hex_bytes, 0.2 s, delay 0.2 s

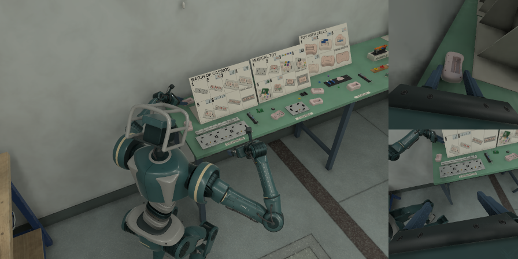R 157 1172 1103, -26 67 70, 92 -6 40, 110. L -151 1398 1770, 72 55 43, 51 0 -86, 50. Base. Camera 2242, -4 68 73, 100 6 0

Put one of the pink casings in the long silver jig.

8008008008008008000008D380D75A8008008009AC800800800
